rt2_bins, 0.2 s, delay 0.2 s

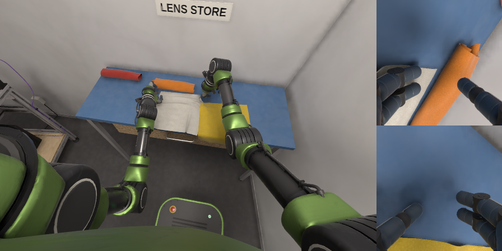R 744 -25 875, 43 -24 -87, 45 -78 43, 40, tips 0 -29 146, 12 29 147, -12 29 147. L 692 292 879, 77 0 -64, 59 39 71, 43, tips 0 31 146, 12 -30 147, -12 -30 147. Base. Camera 101 12 1560, 51 9 -86, 17 -99 0

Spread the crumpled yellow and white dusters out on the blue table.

0 128 128 134 128 128 128 173 128 128 128 128 128 128 128 128 128 129 128 133 128 128 128 164 128 128 128 128 128 128 128 128 128 128 128 128
